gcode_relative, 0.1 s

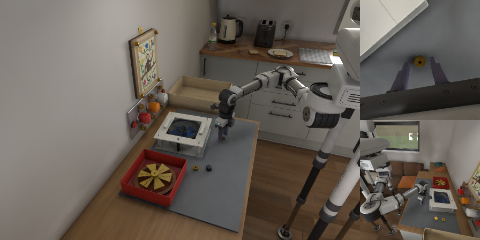R 612 -60 40, 0 -1 -100, -32 -95 1, 40. Base. Camera 487 916 798, 29 -77 -57, -94 -34 0

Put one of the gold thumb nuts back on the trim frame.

G91 G1 X0.4 Y0.0 Z-6.1
